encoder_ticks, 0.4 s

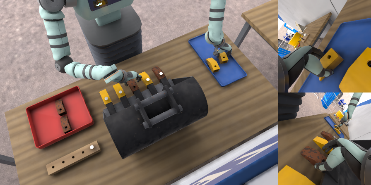R joints 28 20 -30 102 90 -101 -12, 385 -42 98, 0 0 -100, 0 100 0, 50, tips 13 8 104, 20 71 105, 5 71 105. L joints 70 70 -119 85 -147 59 -62, 432 524 22, 0 0 -100, -32 -95 0, 38, tips 13 -14 104, 17 -65 106, 3 -63 105. Torso joints 344. Base. Camera 895 -206 1051, -41 16 -90, 44 90 -4
2361,2280,1709,3209,3074,894,1910,50,13,8,104,20,71,105,5,71,105,2846,2842,694,3010,377,2721,1344,38,13,-14,104,17,-65,106,3,-63,105,344,0,0,2048

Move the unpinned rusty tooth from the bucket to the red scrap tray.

2329,2252,1707,3160,3021,937,1835,37,13,16,104,20,64,105,5,64,105,2846,2842,694,3010,377,2721,1344,21,13,-19,104,17,-59,106,4,-62,105,344,0,0,2048
